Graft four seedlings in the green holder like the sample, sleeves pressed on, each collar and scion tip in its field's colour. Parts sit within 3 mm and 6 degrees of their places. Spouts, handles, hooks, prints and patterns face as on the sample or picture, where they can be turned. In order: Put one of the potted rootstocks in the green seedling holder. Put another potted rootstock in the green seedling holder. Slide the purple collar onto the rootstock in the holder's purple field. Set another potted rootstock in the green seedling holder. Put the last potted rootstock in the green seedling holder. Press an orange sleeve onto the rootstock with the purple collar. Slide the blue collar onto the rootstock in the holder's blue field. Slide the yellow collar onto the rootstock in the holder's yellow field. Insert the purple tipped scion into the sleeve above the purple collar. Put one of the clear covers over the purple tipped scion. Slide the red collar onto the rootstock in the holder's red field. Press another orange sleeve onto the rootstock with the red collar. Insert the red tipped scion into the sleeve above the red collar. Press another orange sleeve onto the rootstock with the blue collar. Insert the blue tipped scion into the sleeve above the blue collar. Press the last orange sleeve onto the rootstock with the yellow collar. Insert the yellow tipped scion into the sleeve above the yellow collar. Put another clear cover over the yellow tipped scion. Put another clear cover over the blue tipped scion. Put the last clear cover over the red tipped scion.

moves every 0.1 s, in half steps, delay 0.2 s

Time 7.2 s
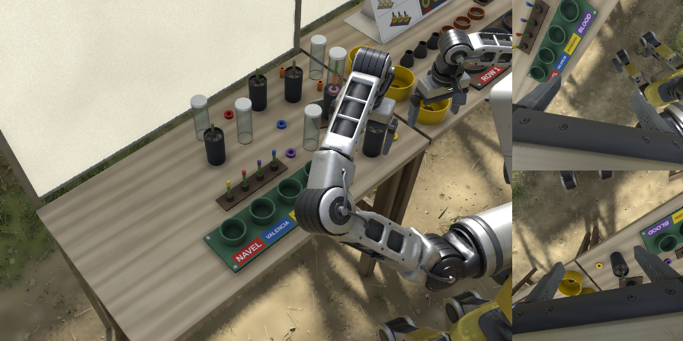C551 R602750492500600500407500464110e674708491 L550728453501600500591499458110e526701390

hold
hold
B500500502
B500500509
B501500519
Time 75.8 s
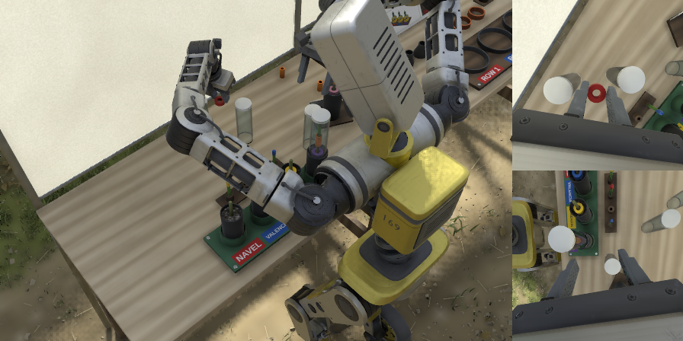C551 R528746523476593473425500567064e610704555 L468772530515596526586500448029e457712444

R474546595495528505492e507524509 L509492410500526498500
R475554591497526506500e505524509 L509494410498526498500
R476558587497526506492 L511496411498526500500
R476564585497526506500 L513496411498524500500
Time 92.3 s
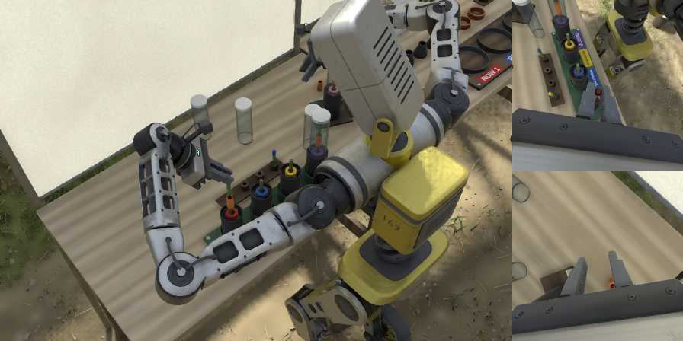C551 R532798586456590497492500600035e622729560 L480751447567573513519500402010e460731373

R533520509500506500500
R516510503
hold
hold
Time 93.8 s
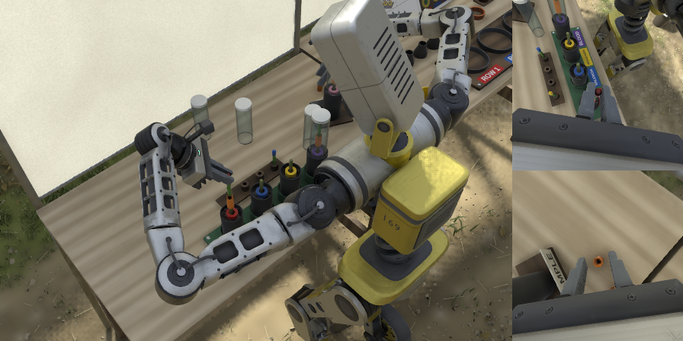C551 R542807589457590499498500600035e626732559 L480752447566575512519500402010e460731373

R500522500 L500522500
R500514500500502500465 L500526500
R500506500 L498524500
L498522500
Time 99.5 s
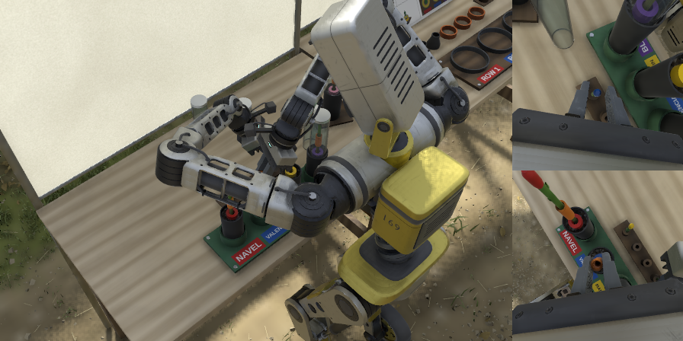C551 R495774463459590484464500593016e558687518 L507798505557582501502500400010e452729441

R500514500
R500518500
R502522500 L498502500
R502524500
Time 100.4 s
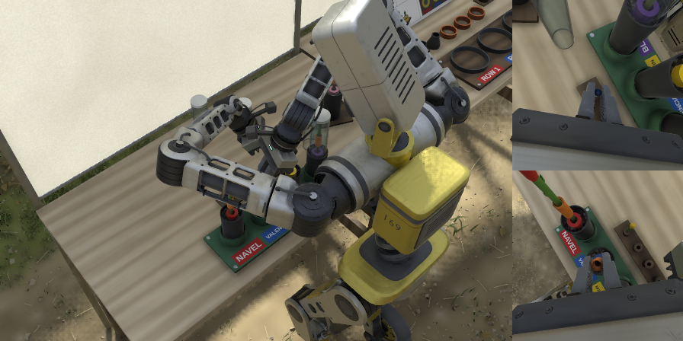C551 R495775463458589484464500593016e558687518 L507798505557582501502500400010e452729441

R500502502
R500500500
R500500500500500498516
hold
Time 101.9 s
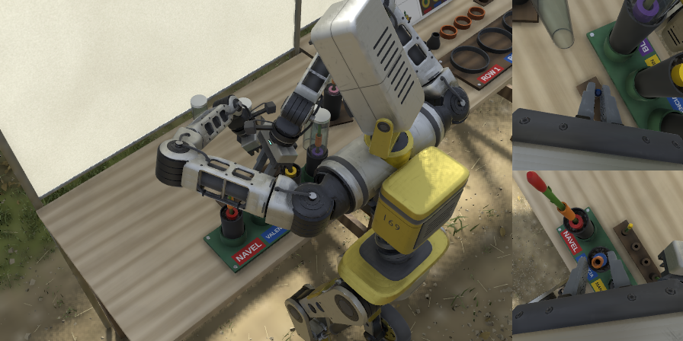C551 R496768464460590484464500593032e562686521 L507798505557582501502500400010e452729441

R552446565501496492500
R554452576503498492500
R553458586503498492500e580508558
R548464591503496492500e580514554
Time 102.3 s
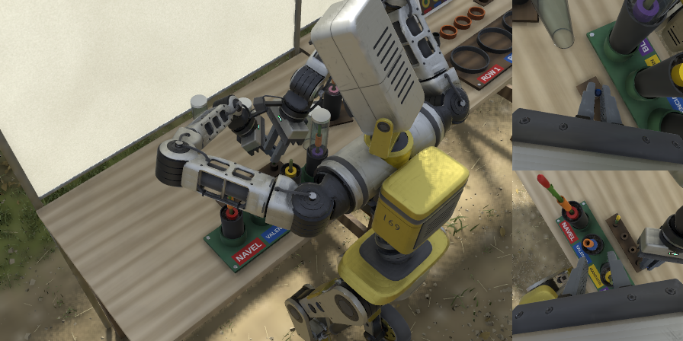C551 R507755477465593486462500592032e576685534 L507798505557582501502500400010e452729441

R545472597504496490500
R540478602504496490500
R536486605504498490500
R533492607504498490500
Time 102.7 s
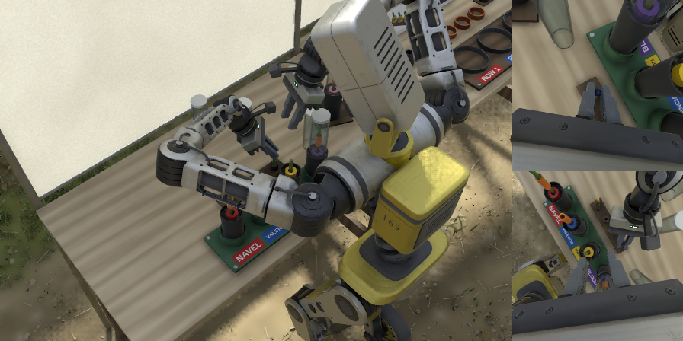C551 R516749495470595487460500591032e592690545 L507798505557582501502500400010e452729441

R529498606506496491500
R525502607505496493503e543526519
R523508609505498493500
R521514609506498491500 L500500500
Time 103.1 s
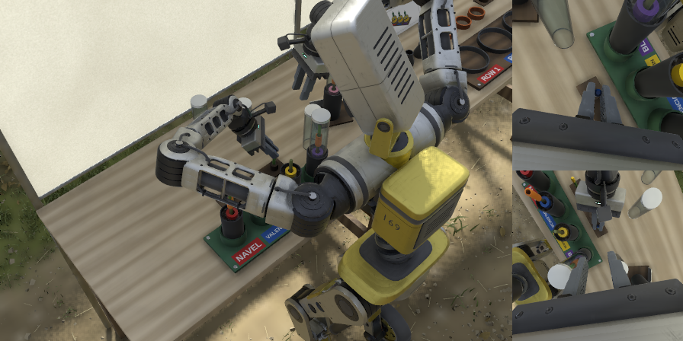C551 R523747517476596489457500590032e604697551 L507798505557582501502500400010e452729441

R519520608504496490500 L500490500
R517524608503496492500 L500478500
R517530606505498493500 L500462500500498500500
R518536602508498491503e501518508 L501450496500496500500
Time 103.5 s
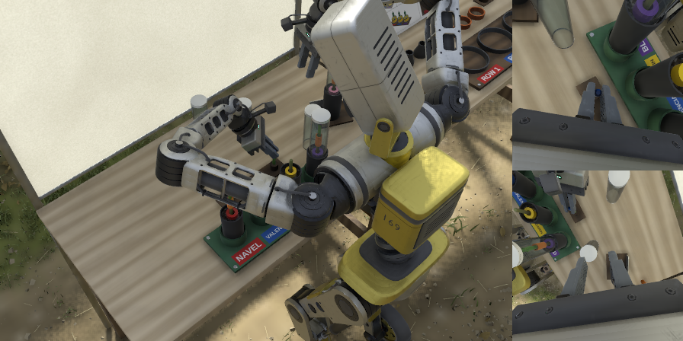C551 R527751544483598490455501589035e608704555 L506796505557582501502500400010e452728440

R518544598506496491500e497518508 L499440484500490500500
R519548596506496491500 L494434473500484500500
R521556593505496493500 L492426462500480500500
R526562587505496493500 L491420454500476500500
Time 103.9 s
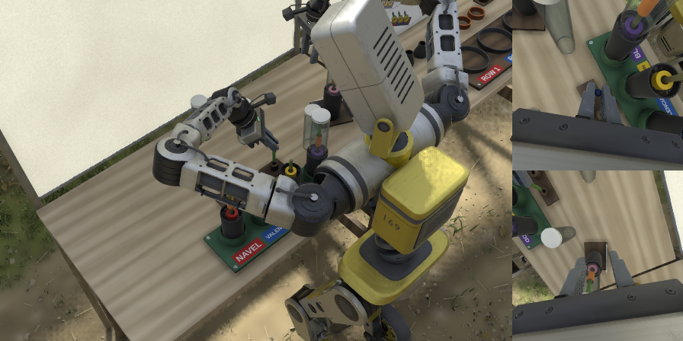C551 R531759563489599493453501588038e608709557 L506786503556583504507500400010e451722433

R534568578505498493500 L491418446500476500500e498460411
R537574569505498493500 L489420442500476500500e503466407
R545580558505498493500 L488426439500476500500e507480406
R551584549505498495500 L486430437498476500500e510492404
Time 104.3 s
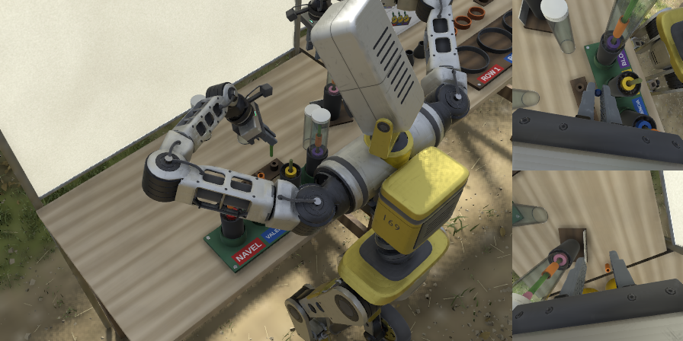C551 R537772581495600496451501587038e608716560 L504769493554583514524500403010e451714415

R559584536505498497500 L485438431498476500500e514504401
R563582526505498497500 L484446424500476500500
R560576516503498496500 L484464426500480500500
R551564510 L484482435498486500500
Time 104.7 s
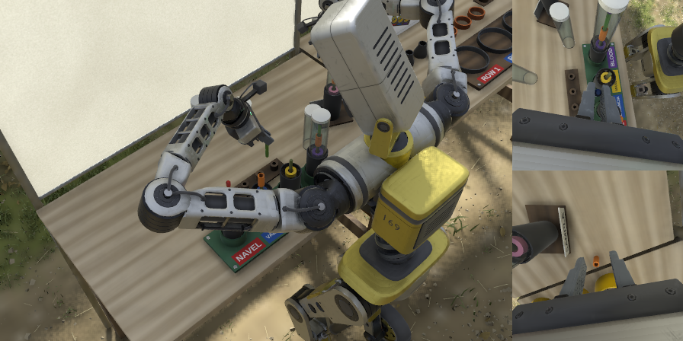C551 R549791591499600499449500586038e615723561 L501754478551583524542500409010e454715393

R538546504 L490496452498490500500
R526530502 L493502468
R514514500 L496502485500498500500
hold
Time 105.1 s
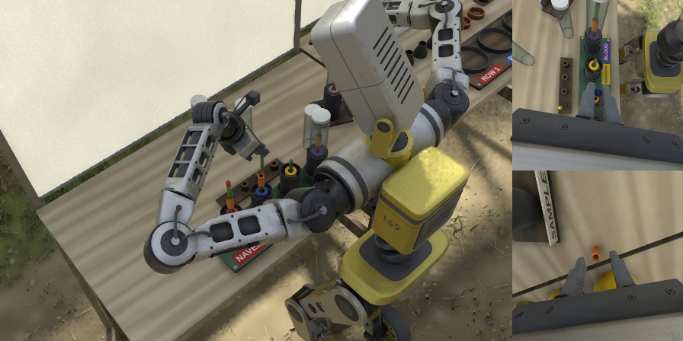C551 R559803593500600500449500586038e620728560 L498751465548583529552500414010e457722380

hold
hold
hold
R498516500 L498508498498500500500
R496532499 L496514497496500499500
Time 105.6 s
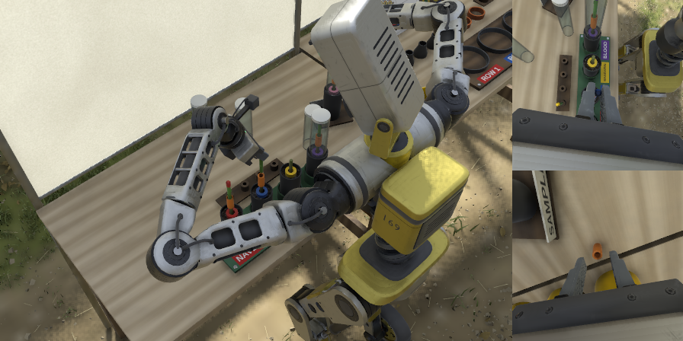C551 R560804593500600500449500586038e621728560 L498751465548583529552500415010e457722380

R496538499 L496516499
R498532500e489504502 L498518500
R500522500 L500522500
R500512500500500500462 L502526500
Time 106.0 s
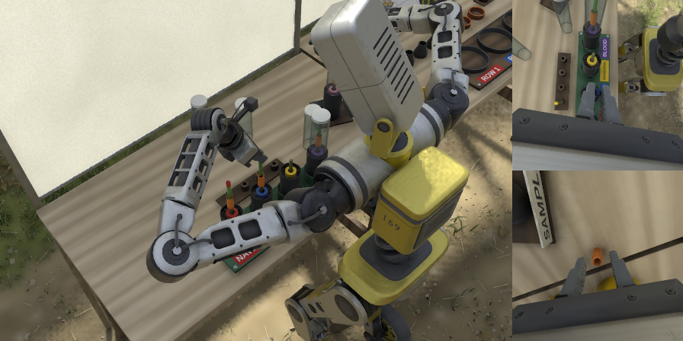C551 R559810592500600500449500586038e619730561 L498754464548583528552499415010e457723380

R500508500 L500524498
L500520498
L500514500
L500508500498500502497
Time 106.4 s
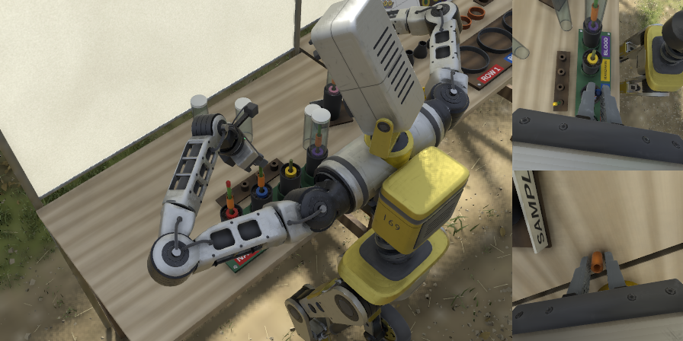C551 R559813592500600500449500586015e618730561 L498758464548583528552499415010e457725379

L500506498498500502507
hold
hold
hold
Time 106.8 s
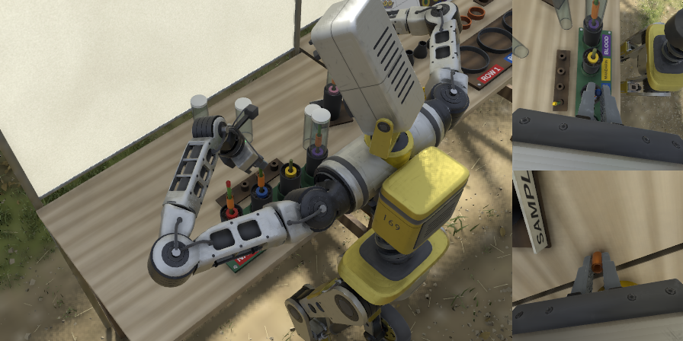C551 R559813592500600500449500586015e618730561 L498759464548583528552499415010e457725379

L500500500500500500500
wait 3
R500488500 L500500500500500500516
R498474500
R488468498
R475466494 L500498500
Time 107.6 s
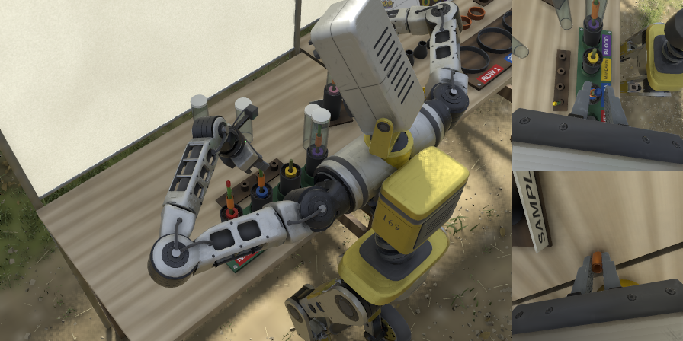C551 R559809592500600500449500586015e619729561 L498759464548583528552499415026e457725379

R453460488 L500490500
R435452479 L498478500
R424448469 L491470503498500502500
R419446460 L481470507497498504500
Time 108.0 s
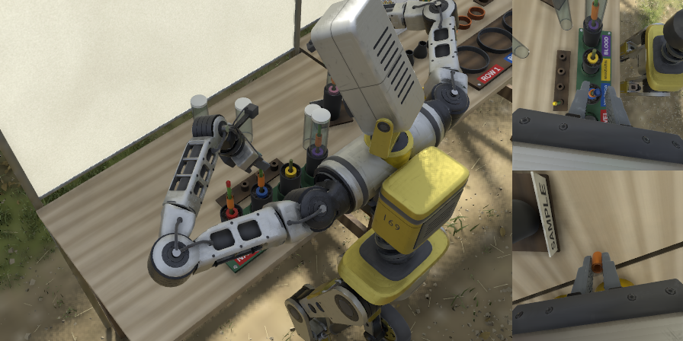C551 R550802590500600500449500586015e613726561 L498756464548583528552499415026e457724379

R421448449e444468495 L461476516497494508500
R425448441 L442488523494490509500
R432452432 L432514529492486511500
R437456425 L434544534492482513503
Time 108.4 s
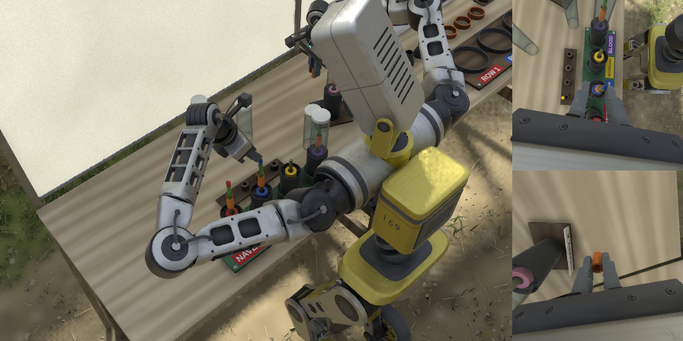C551 R533790579500600500449500586015e601720561 L490751467543586528556499417026e456721383

R445460416 L442572533492480513500e493494521
R450462411 L455592529492480513500
R459466406 L468602525492480513500
R465470403500500500500 L478606521490480511500
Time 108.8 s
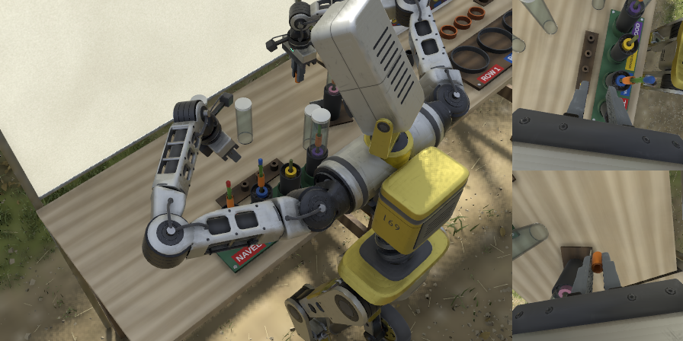C551 R521781562500600500449500586015e592714558 L477765474531591527567499425029e454720388

R474472400e465468480 L489600516490482511500
R478474397 L496588512492486509500
R485478396 L501562508495490507500
R487480394 L501540504497492504500
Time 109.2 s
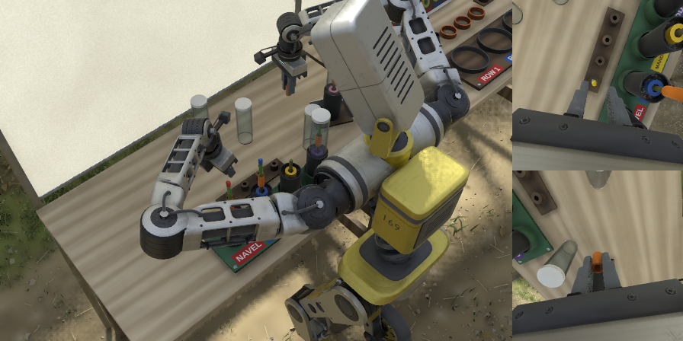C551 R515775540500600501449500586015e585708554 L474786478521595524576499434029e451722395

R491480395 L502520502
R495482392
R499484392e461470463
R501486393
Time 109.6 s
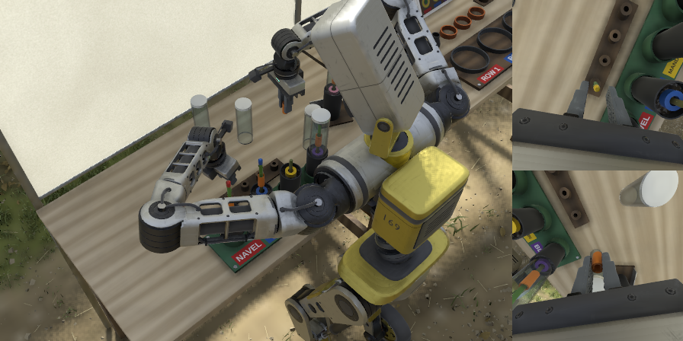C551 R513771517500600500449500586015e577703548 L474792479519595523578500437029e450723397

R503488393
R505492395
R508496404
R510500416
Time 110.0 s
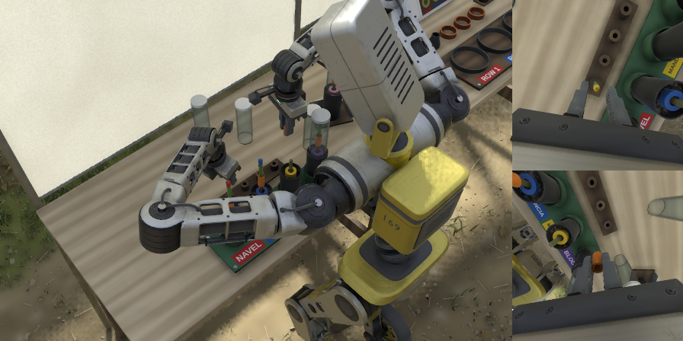C551 R514768494500600500449500586015e568697539 L474792479519595523578500437029e451723397

R508502440
R506502462
R503502482 L500500500
hold
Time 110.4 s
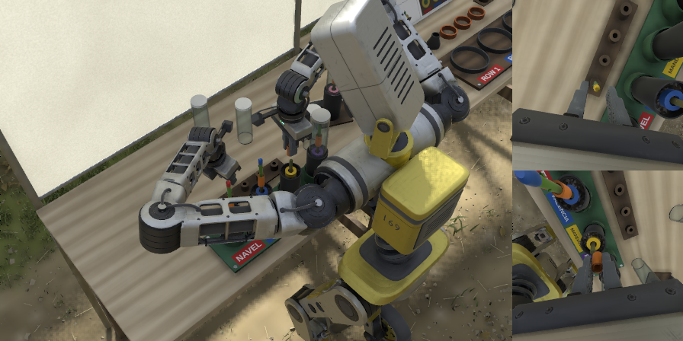C551 R515768480500600500449500586015e562695532 L474792479519595523578500437029e451723397

hold
hold
hold
R500506502 L500514500
R502512502 L500526500
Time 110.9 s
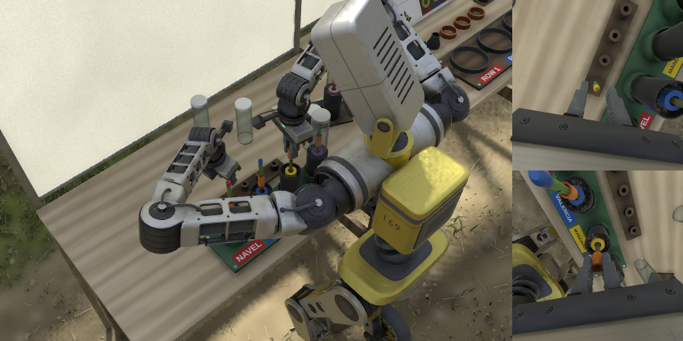C551 R515768480500600500449500586015e562695532 L474792479519595523578500437029e451723397

R502516500 L500530500e498500510
R500518500 L500528500e498500510
R500522500 L500520502
R500522500 L500512500500500500480
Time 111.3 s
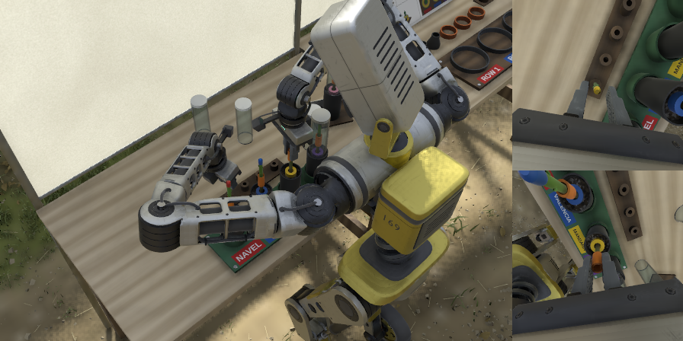C551 R516772480500600500449500586015e561696532 L474798479519595523578500437029e450724398

R500518500
R500514500
R500514500e497498495
R500516500
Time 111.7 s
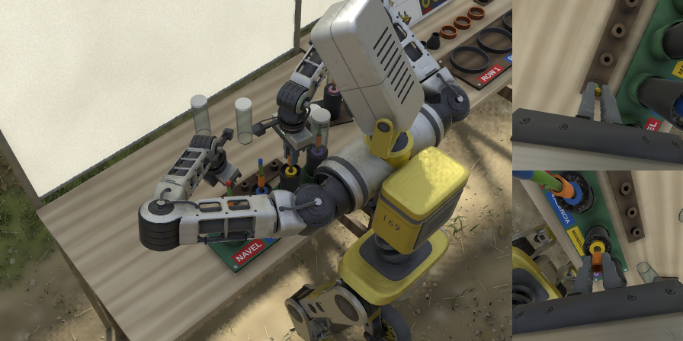C551 R516775480500600500449500586015e560697532 L474799479519595523578500437010e450724399

R500522500
R500526500
hold
hold
hold
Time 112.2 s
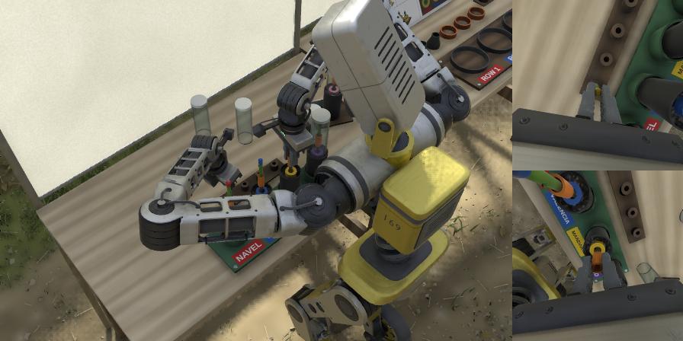C551 R516776480500600500449500586015e559697532 L475799479519595523578500437010e450724399

hold
L496502501
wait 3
R500512502
R500502502
R500500500
R500500500500498498517
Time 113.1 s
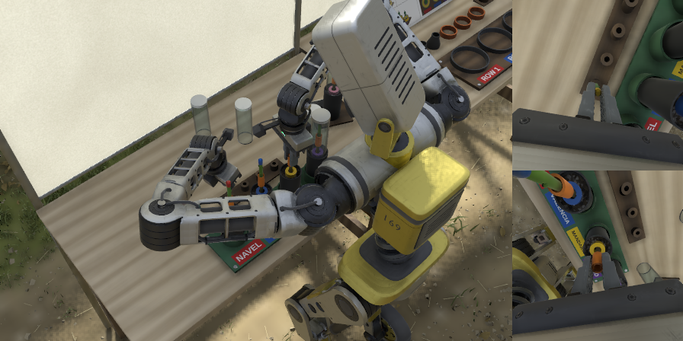C551 R516776480500600500449500586015e560697532 L474799479519595523578500437010e450724399

hold
R500500500500500500500
hold
hold
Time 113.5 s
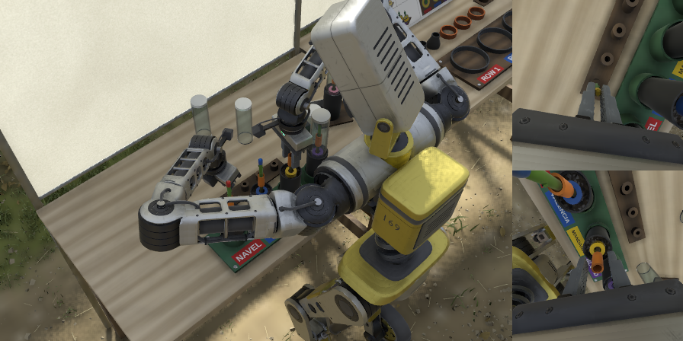C551 R516776480501600500448500585032e560697532 L474799479519595523578500437010e450724399

hold
R500498500
R500488500
R500476502
R497470504
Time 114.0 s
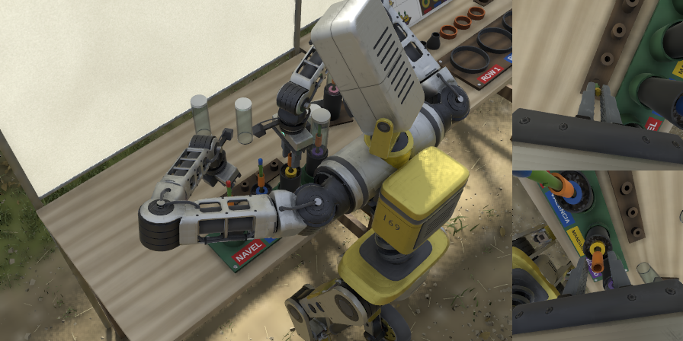C551 R516775480500600500448500586032e560696532 L474799479519595523578500437010e450724399

R499468508 L500498502
R496470524500500502500 L500488502
R495474544497500504500 L500472500
R493476568497502506500 L504454501
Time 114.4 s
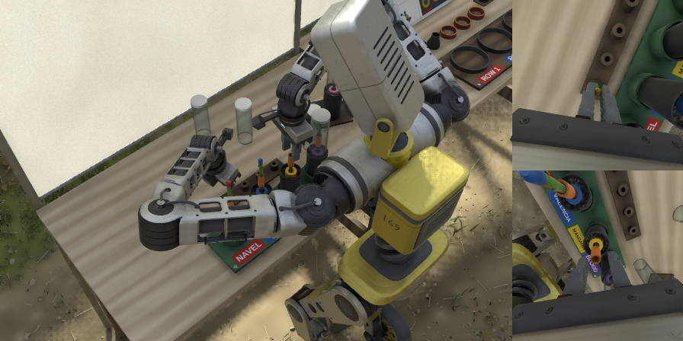C551 R515768482500600500448500586032e563695533 L474798479519595523578500437010e450724399

R494478584497502508519 L510440502
R496482597495500507500 L524426504
R502490600494500509523 L536416504
R513504595494500511500 L548412506e509456510
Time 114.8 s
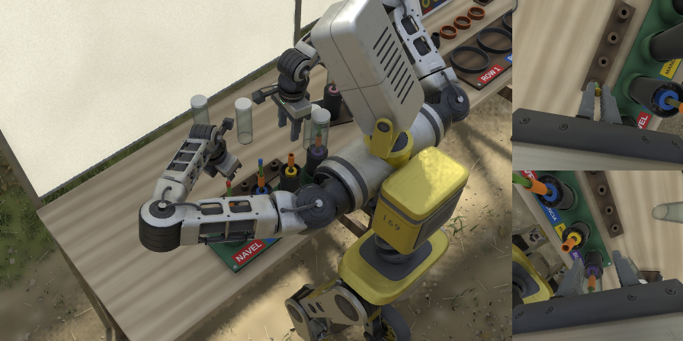C551 R514763499495600497449500586051e574697543 L476785479519595523578500437010e451721397

R526518587494500511500 L558412505
R543532574491500515500e592536543 L568414503
R553542559491500517500 L575420502
R557542548491500517500 L583428501
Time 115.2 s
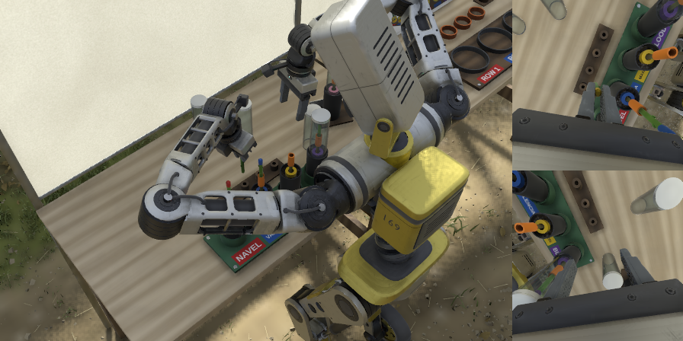C551 R519766518485599491449500586070e592704554 L488766480519595523578500437010e453711400

R552536539492498513500 L585438502
R538526527494498509500 L583454501500500500500
R526518516 L577472500e524450536
R513508508 L559490499e521462530
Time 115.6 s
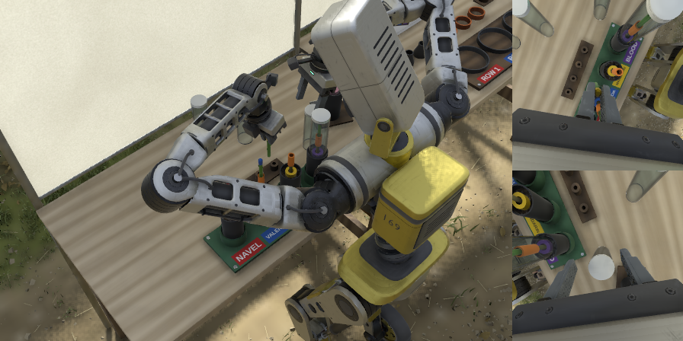C551 R530774527475596485448500585070e611714559 L506753481518596523578500437010e457700407

R504502503 L538498500
L518502501
L506500501
hold
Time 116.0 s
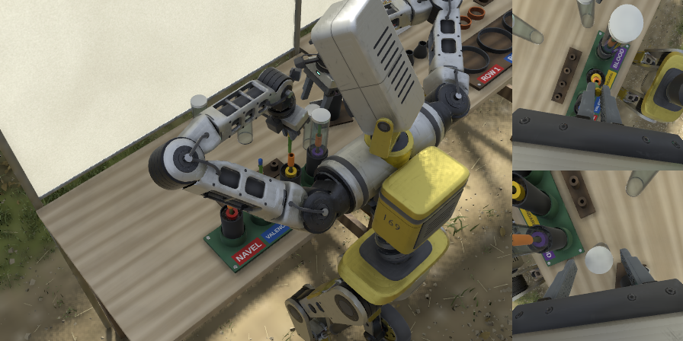C551 R532775528475596485448500585070e613715559 L516751480518596523578500437010e460694412

hold
R500520500 L500508500
R500538500 L502514500500500502500
R500546500 L502518500
R500542500 L502518500500500502500
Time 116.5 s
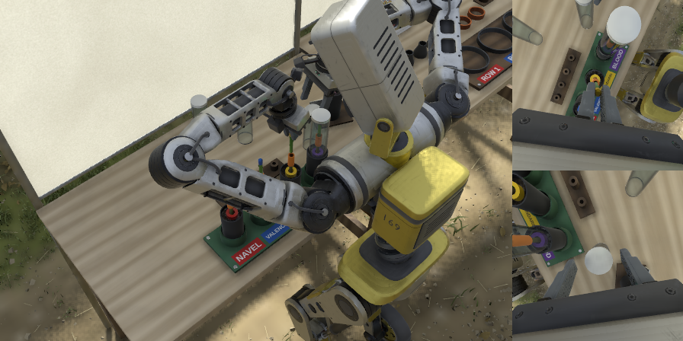C551 R532778528475596485448500585070e613716559 L516752480518596523578500437010e460694412

R500528500 L500522500
R500516500500500500474 L500524498
L500524498
L498522500
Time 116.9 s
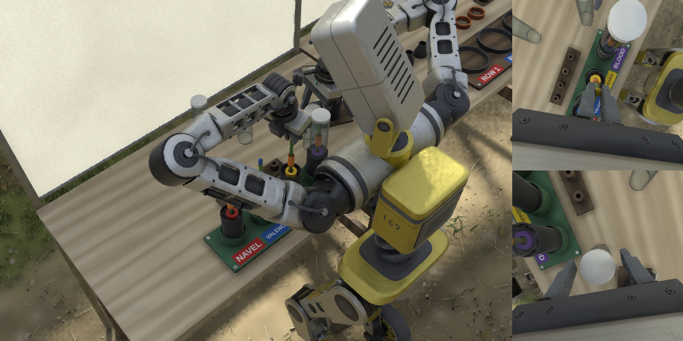C551 R531785528475596485448500585069e612719560 L516756481517596523578501437010e460695414

R500502500 L498516500
L500508500498500500497
L500506500498500500507
hold
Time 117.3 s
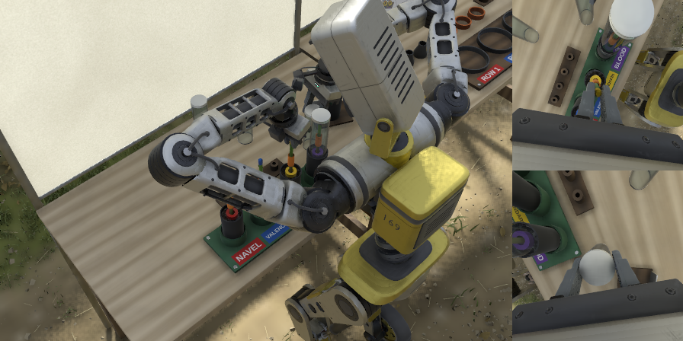C551 R531786528475596485448500585046e612719560 L516759480517596523578501437010e459695415

hold
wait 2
L498504500500500500516
L498502500
hold
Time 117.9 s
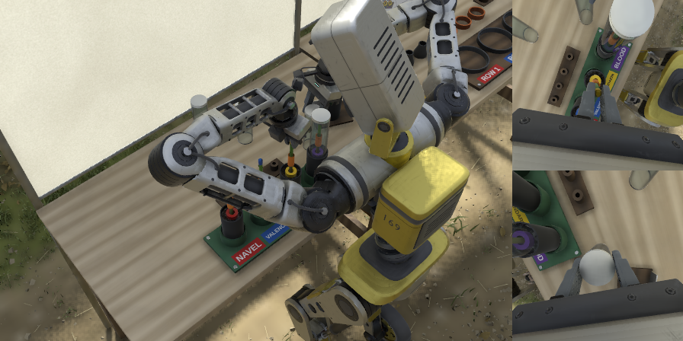C551 R531786528475596485448500585046e612719560 L516759480517596523578501437024e459696415

L500496500
L500486500
L500476502
L499472506
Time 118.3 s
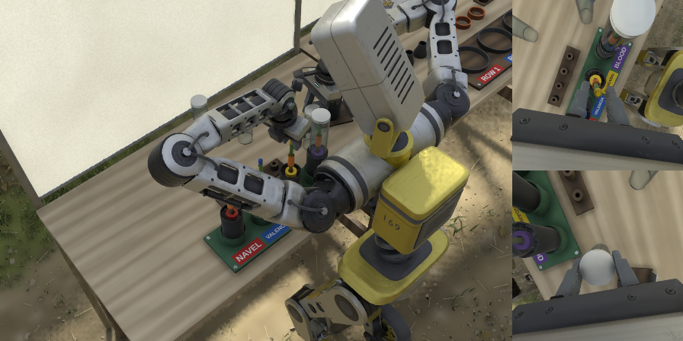C551 R531786528475596485448500585046e612719560 L516759480517596523578501437026e459695414

L494472511
L486474526e507492509
R500500500e500492498 L476478545500502500500e507494521
R500488500 L465484565e502500537
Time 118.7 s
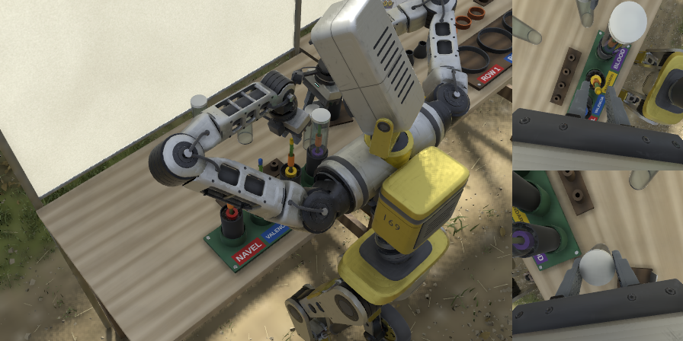C551 R531786528475596485448500585046e612719560 L515753482517596523578501437026e460694414

R498472500 L459490578500504500514e500506551
R493454493500492500500 L454500586500506500500e501510559
R486438484500484502500 L451514587500506500537
R480420474500476500500 L452530583500508500500
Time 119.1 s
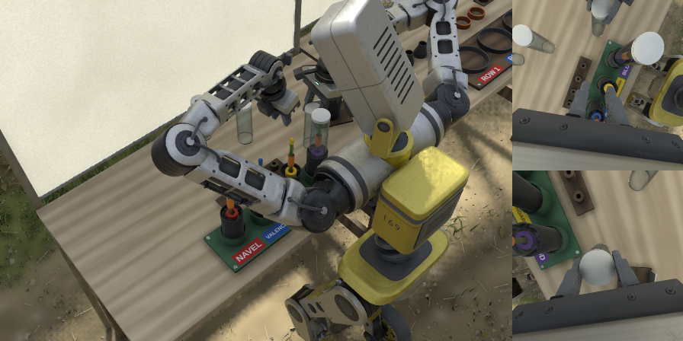C551 R531782528475596485448500585046e612716559 L508750497518596522576500435039e460695424

R475408468500470500500 L455544578500508500507
R472404461500468500500 L458556572502510500500
R470404459500468500500 L460562570502512498500
R471406457500468500500e451456478 L458562570502510498500
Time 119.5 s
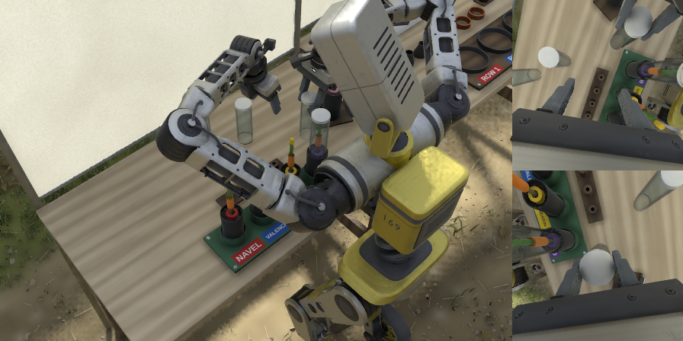C551 R526761521479596480430500572046e605709557 L496759516520596520571500430070e460702438

R473406453498468500500e452456474 L458556570502508500500e509538556
R474406451498468500500 L463546565502506500500e514532553
R476408447500468500500 L469538556502504500500
R477412444500470500500 L477530541
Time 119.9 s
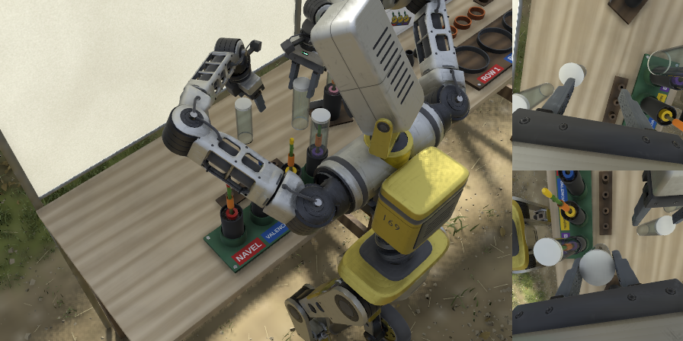C551 R521743512484596475417500555046e594700552 L489770529522596519567499426070e461711450

R480416436500470500500 L486520526
R486430427500470500500 L494508511
R491448419500472502500
R495474420500476502500 L500500500
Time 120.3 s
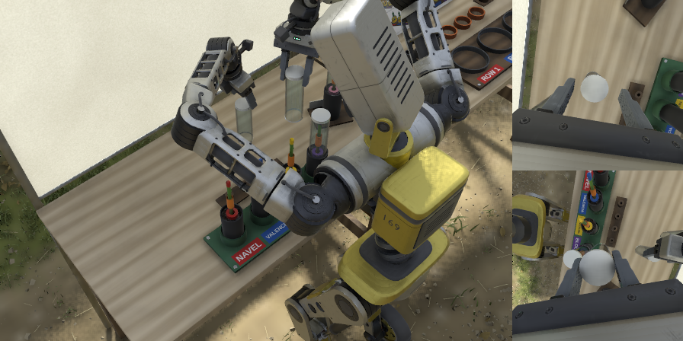C551 R516725499490596473406500535046e582692544 L484775537522596519566500425070e463715455

R498494425500480500500e467484466
R499506443498486500500e476488476
R498508461498492500500
R499506482
